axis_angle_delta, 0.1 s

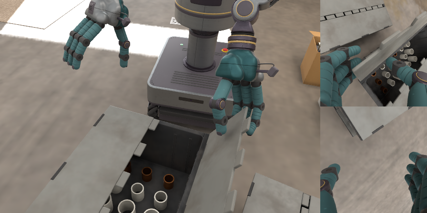R 678 -335 653, 36 -17 -92, 72 -58 39, 197, tips 0 -114 233, 37 111 235, 0 111 235, -37 111 235. L 855 174 604, 58 6 -81, 66 -62 43, 70, tips 0 50 232, 37 -48 234, 0 -48 235, -37 -50 235. Camera 1496 84 1213, -73 -16 -66, -23 97 2

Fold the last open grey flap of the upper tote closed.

right position: -1.9 -4.3 2.5; rotation: 0.01 0.03 1.00 2.0; gripper: 20.2; thumb: 0.0 -0.6 -0.1; index: 0.0 0.6 -0.1; middle: 0.0 0.6 -0.1; ring: 0.0 0.6 -0.1
left position: -0.4 -3.5 1.9; rotation: 0.73 0.33 -0.59 10.2; gripper: 7.0; thumb: 0.0 0.0 0.0; index: 0.0 0.0 0.0; middle: 0.0 0.0 0.0; ring: 0.0 0.5 -0.2
